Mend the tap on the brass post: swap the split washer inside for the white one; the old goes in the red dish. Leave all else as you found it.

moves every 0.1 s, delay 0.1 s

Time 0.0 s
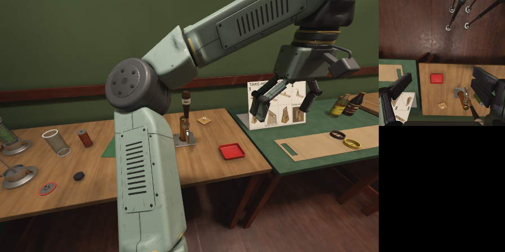C537 R557548326500600500402500478120e478530317

hold
B501498500
B505493500
B510486500
B514479500
B518472500
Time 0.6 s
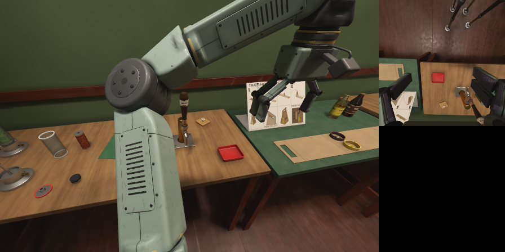C537 R557548326500600500402500478120e477530316

B522467500
B525463500
B526461500
B527459500
B526460500
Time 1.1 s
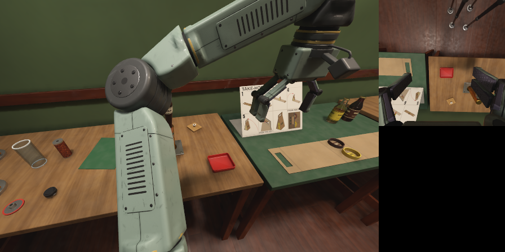C537 R557548326500600500402500478120e476530315

B526460500
B524463500
B521468500
B518474500
B514480500
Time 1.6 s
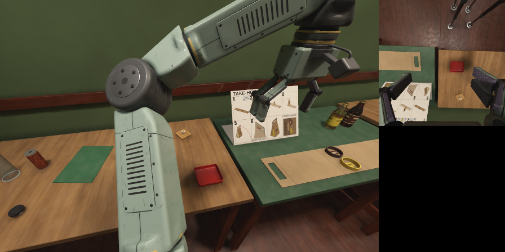C537 R557548326500600500402500478120e476530316

B510486500
B505493500
hold
hold
R492502501500493500500 B500500500
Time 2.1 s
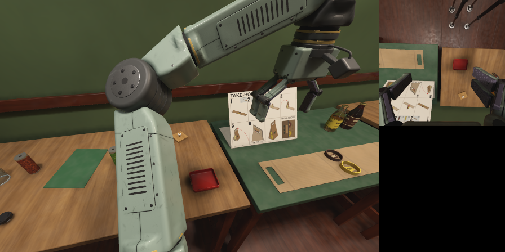C537 R557548326500600500402500478120e478530317

R485505504500486500500
R476507506500483500500
R468508506500482500500
R461510507500483500500
R455512509500483500500
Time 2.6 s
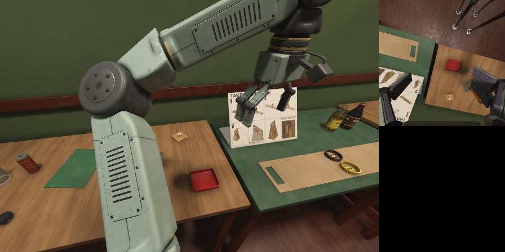C537 R545552329500600500411500454120e468531314

R452513510500483500500
R451514510500483500500
R451514510500483501500
R452513510499483501500
R452513510499483501500e467510476
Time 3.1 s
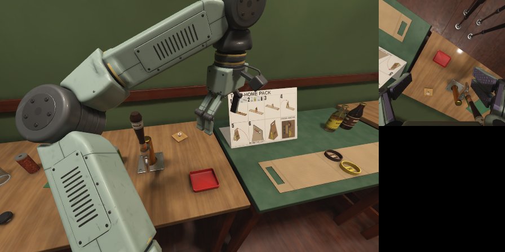C537 R520559334500600501430501429120e446537305

R450513510500483500500
R451513510500482500500
R453513510500482501500
R460512508500483501500
R465510507500483501500
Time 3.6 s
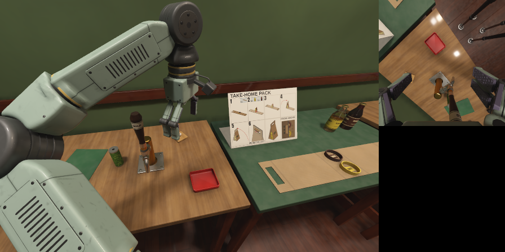C537 R494566339500600500456500410120e430544293

R473507505500483501500
R481505504500484501500
R489503503500490500500
hold
R500500500
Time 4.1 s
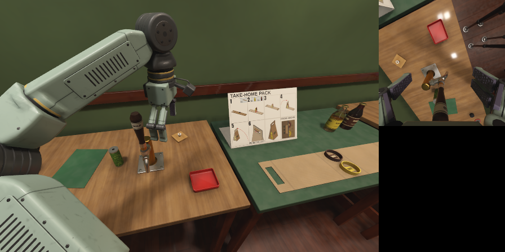C537 R483569341500600500480500402120e424546285

hold
hold
hold
R495501500500501500465e499497495
R489503501500503500500e497496489
R483504502500503500500e495496485
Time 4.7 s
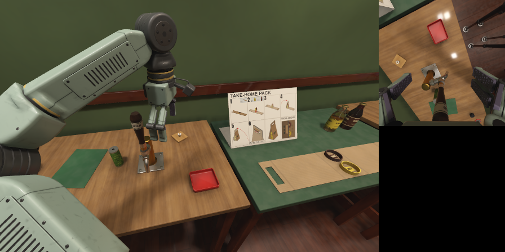C537 R483569341500600500479500402119e424546284

R478505503500503500500e494500487
R473505505500503500500
R470505507500503500500e493503487
R470504508500503501500e496495484
R473502507500503501473e497497488
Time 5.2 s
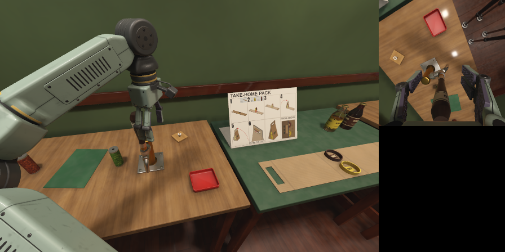C537 R471571344501600500473500404085e420546277

R478502506500503500500e496503494
R482502505500503500500
R487501504
R492501502
R496500501
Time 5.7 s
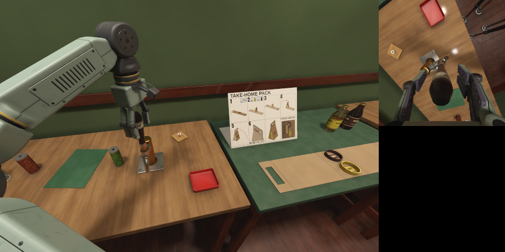C537 R460572347500600500468500405064e419547274

R499500501
hold
hold
R500500500500500500460
R500500500500500500460
R499500500500500500460
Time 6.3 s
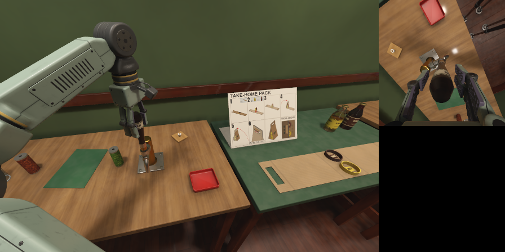C537 R459573347500600500468500405058e419547274

hold
hold
R500500500500500500460
R500500500500500500460
R500500500500500500461
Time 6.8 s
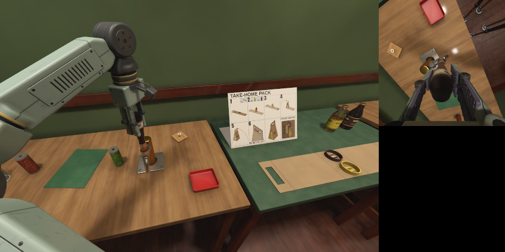C537 R459573347500600500469500405035e419547274

hold
hold
R500500499500499500500
R500500499500493500500
R500500499500486500500
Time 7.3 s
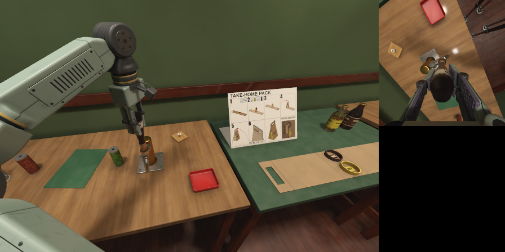C537 R459573347500600500470500405033e419547274

R500500499500476500500
R500499499500468500500
R500499499500458500500
R500499499500452500500
R500499499500448500500e505488494
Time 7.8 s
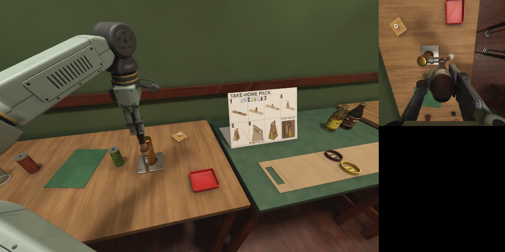C537 R459573347500600500525500403032e420542271

R500499499500448500500e503494497
R500499499500448500500e501498500
R500499499500447500500e500501501
R500499499500448500500e501498500
R500499499499448500500e501497499
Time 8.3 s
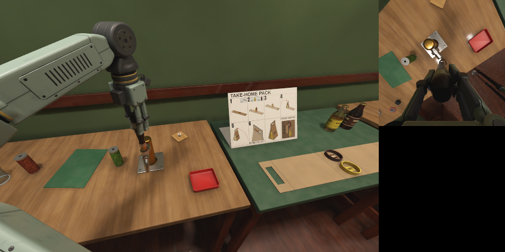C537 R459572347500600500593500463032e421538269

R500499499499448500500e502496498
R500499499500449500500e500500500
R500499499500448500500e500500500
R500499499500448500500e500500501
R500499499500447500500e500501501
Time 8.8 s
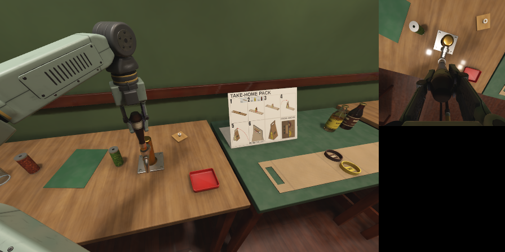C537 R459572347500600500584500554032e422538269

R500499499500448500500e501499499
R500499499500447500500e500500500
R500499499500448500500e500499500
R500498499500449500500e500499500
R500498499500449500500e500500500
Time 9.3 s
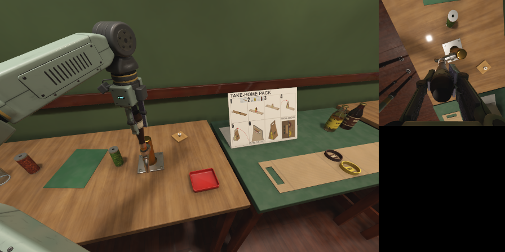C537 R459572347500600500505500600032e422538269

R500498499500448500500e501498499
R500497499500452500500
R500497499500469500500
R500497499500488500500
hold
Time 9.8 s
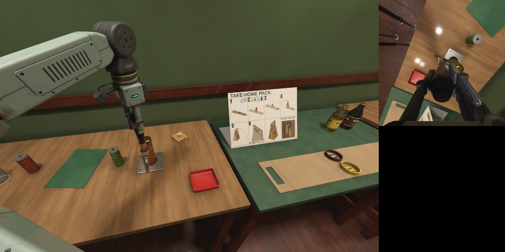C537 R459572347500600500436500577032e423534267

R500497499500500500500
R500498499500500500512
hold
R500500500500505500500
R500502501500524500500
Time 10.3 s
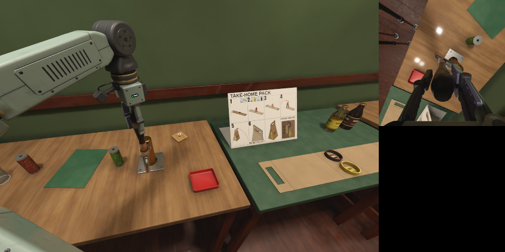C537 R459572347500600500436500576045e423534267

R500501501500544500500e491522512
R500500500500553500500
R500500500500556500500
R501500500500557500500
R500501500499556500500e497509507
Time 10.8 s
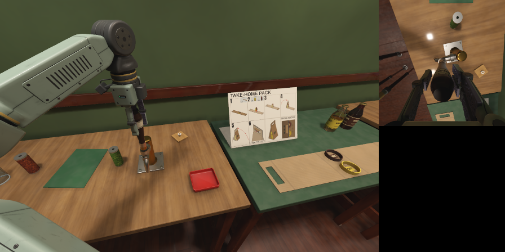C537 R459572347500600500513500599046e420543272

R500501500500557500500e500500501
R500500500500557500500e500500500
R500500500500557500500e501498499
R500500500500555500500e500499500
R500500500500556500500e500500500
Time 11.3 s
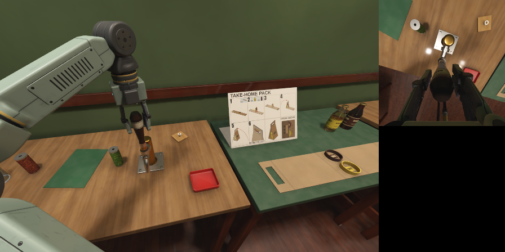C537 R459572347500600499591500540046e419546274

R500500500500557500500e499504502
R500500500500555500500e500502501
R500500500500557500500e500499499
R500500500500556500500e500500500
R500500500500556500500e500499499
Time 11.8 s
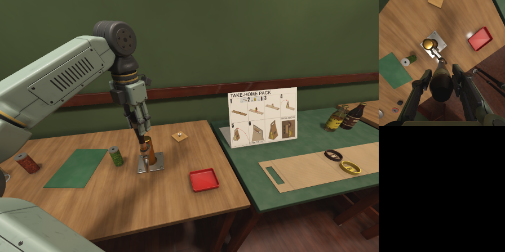C537 R459572347500600500582500442046e419546274

R500500500500556500500e500500500
R500500500500557500500e500499499
R500500500500556500500e500499499
R500500500500555500500e499502500
R500500500500557500500e500499499
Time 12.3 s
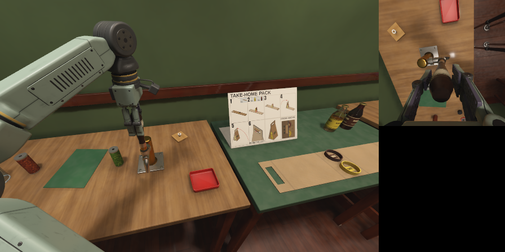C537 R459572347499600500493500400046e419546274

R500500500500556500500e500500500
R500500500500557500500e500499499
R500500500500556500500e500499499
R500500500500556500500e500501501
R500500500500555500500e500502501
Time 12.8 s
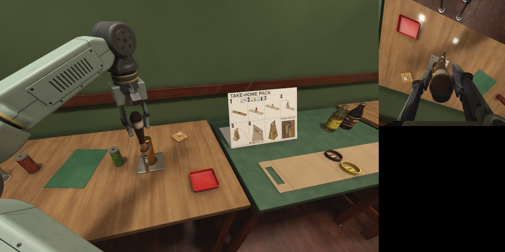C537 R459572347500600501411500454046e419546273

R500500500500556500500e499504503
R500500500500552500460
R500500500500533500460
R500500500500508500460
R500499500500479500460e503489494
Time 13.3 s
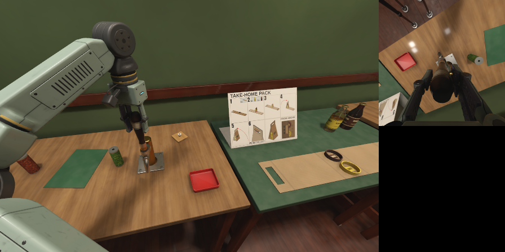C537 R459572347501600501405500532038e418550276

R500500500500456500500
R500499500500446500500
R500499500500444500500e508475487
R500499500500443500500
R500499500500443500500e506486493
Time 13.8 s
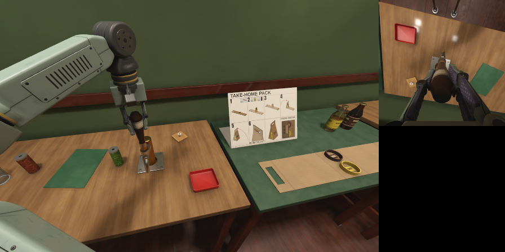C537 R459572347500600501412500452033e420542271

R500499500500444500500e502498500
R500499500500444500500e501499500
R499499500500444500500e500500501
R499499499500444500500e501497499
R499499499500444500500e501498499
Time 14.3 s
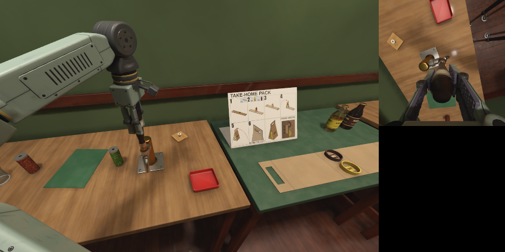C537 R459572347500600500495500400033e422538269

R500499499500443500500e499502502
R500499499500444500500e500501501
R500499499500443500500e500499499
R500499499500444500500e500499499
R500499499500443500500e500500499
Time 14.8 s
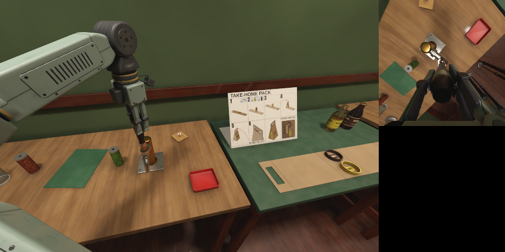C537 R459572347499600500583500445033e422538269

R500499498500444500500e500501499
R500499498500444500500e499502499
R500499498500445500500e500498498
R500499498500445500500e500499499
R500499498500443500500e499502500
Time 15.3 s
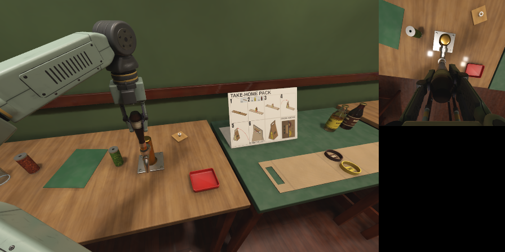C537 R458572347500600499591500542033e422537269

R501499499500444500500e500500499
R501499499500444500500e500500499
R501498499500443500500e499502501
R501498499500443500500e500499499
R501498499500443500500e500499500
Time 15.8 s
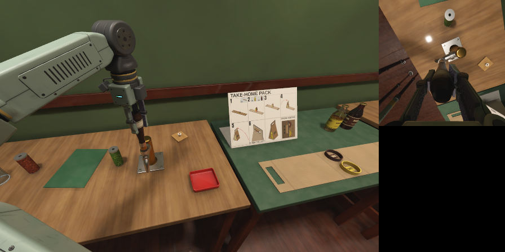C537 R458572347501600500511500599033e422538269

R501497499500444500500e503493497
R501497499500447500500
R501497499500466500500
hold
hold
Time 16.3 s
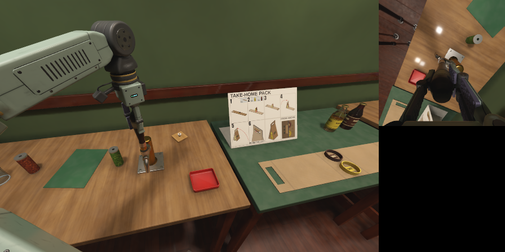C537 R459572347501600500435500576033e424534266

hold
R501498500500501501512
R501499500500504501500
R500500500500523500500
R499501500499544500500e490522512
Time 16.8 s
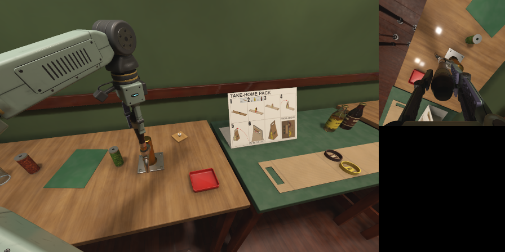C537 R459572347500600500440500580044e424533267

R499501500499554500500
R500501500500557500500
R500500500500557500500
R500500500500556500500e497511507
R500500500500556500500e499505504
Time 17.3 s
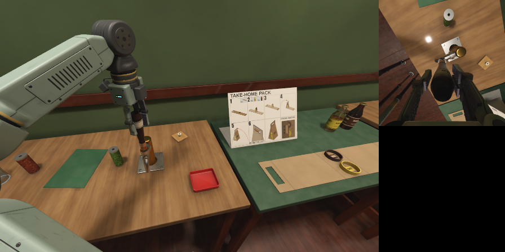C537 R459572347500600500533500594046e419545273

R500500500500556500500e500500501
R500500500500555500500e501497499
R500501500500556500500e500500500
R500500500500557500500e500499499
R500500500500556500500e500500500
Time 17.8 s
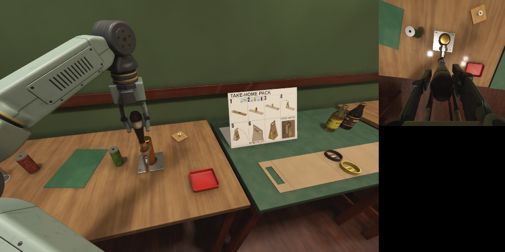C537 R459572347500600500598500520046e419546274

R500500500500555500500e500500500
R500500500500556500500e499504502
R500500500500556500500e499503501
R500500500500557500500e500500499
R500500500500557500500e500500500
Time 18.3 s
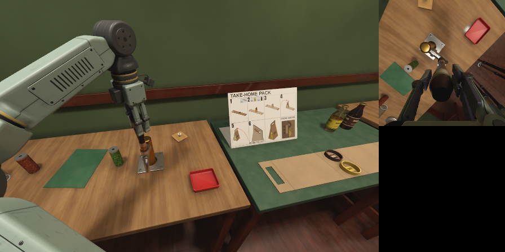C537 R459572347500600500569500428046e419546274

R500500500500557500500e500499499
R500500500500556500500e500500500
R500500500500556500500e500499499
R500500500500555500500e500499499
R500500500500555500500e500500500
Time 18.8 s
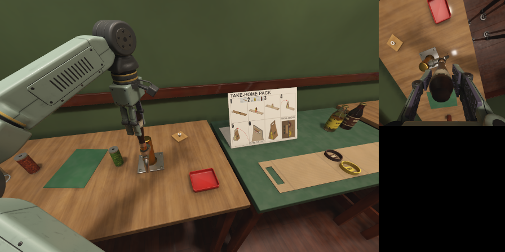C537 R459572347500600500474500404046e419546274

R500500500500557500500e500499499
R500500500500557500500e500500500
R500500500500555500500e500500500
R500500500500557500500e499507505
R500500500500557500500e499504503
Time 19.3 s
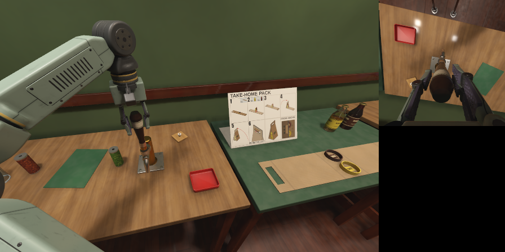C537 R459572347500600500404500472046e419546274

R500500500500553500460e499505503
R500500500500532500460
R500500500500509500460
R500500500500479500462
R500500500500456500500
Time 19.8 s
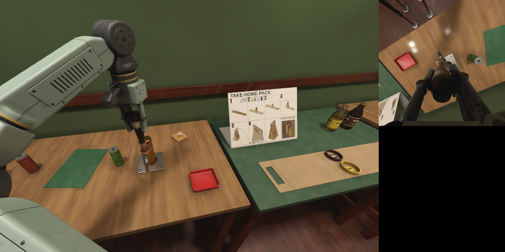C537 R459572347500600500404500527034e418549275

R500499500500446500500e507476487
R500499500500444500500
R500499500500444500500
R500499500500444500500e505489495
R500499500500443500500e500500501
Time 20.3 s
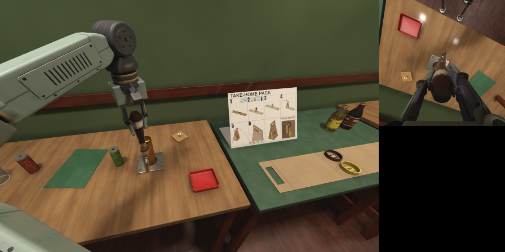C537 R459572347500600501424500435033e421538269

R499499500500444500500e500500501
R499499500500443500500e501498500
R499499499500443500500e501499500
R499499499500444500500e500500500
R499499499500444500500e500501501
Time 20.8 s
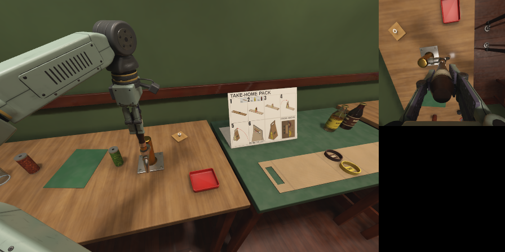C537 R459572347500600500516500401033e422538269

R499499499500443500500e500501501
R500499499500444500500e501497498
R500499499500443500500e500499499
R500499498500443500500e499503501
R500499498500445500500e500500499
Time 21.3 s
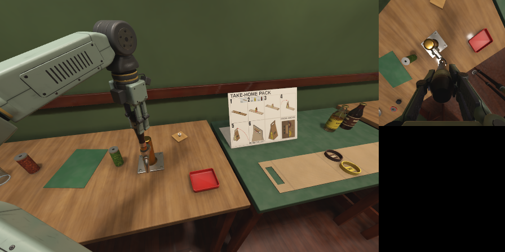C537 R459572347500600500593500464033e422537269

R500499498500445500500e500500499
R500499498500443500500e500498498
R500499498500443500500e500499498
R500499498500443500500e499502500
R501499498500443500500e500500499
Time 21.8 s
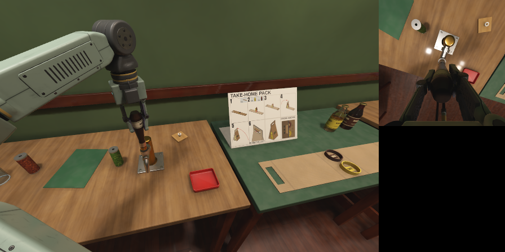C537 R458572347500600500580500560033e422537269

R501499499500443500500e500499499
R501499499500444500500e499502501
R501498499500445500500e500500500
R501498499500445500500e501498499
R501498499500443500500e505490495
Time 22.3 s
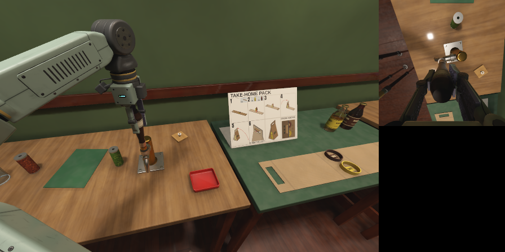C537 R459572347501600500491500600033e422538269

R501497499500447500500
R501497499500467500500
R501497499500488501500
hold
hold
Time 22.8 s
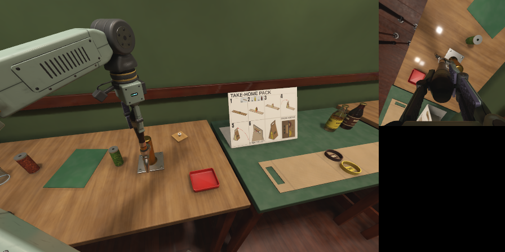C537 R459571347501600500435500576033e425532266

R501498500500501500512
R501499500500505500500
R500500500500524501500
R499501500500544501500
R500501500500555500500e488526515
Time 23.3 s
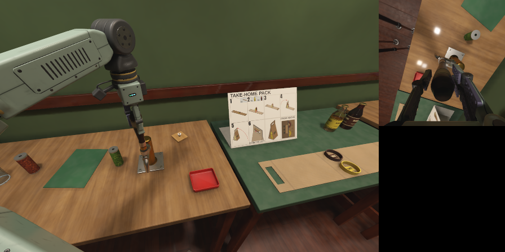C537 R459571347500600500454500589046e424534267

R500500500500555500500
R500500500500556500500
R500500500500556501500e496514510
R500501500500556501500e498508506
R500500500500557500500e501500501
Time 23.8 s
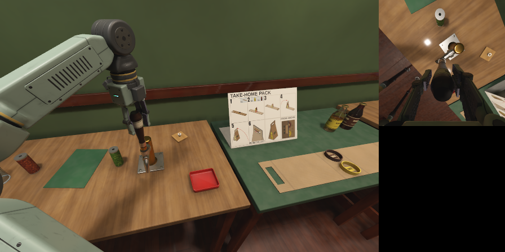C537 R459571347500600500552500586046e419546273

R500500500500556500500e501500501
R500500500500555500500e501498500
R500500500500556500500e501497500
R500500500500557500500e500501501
R500500500500556500500e500499500
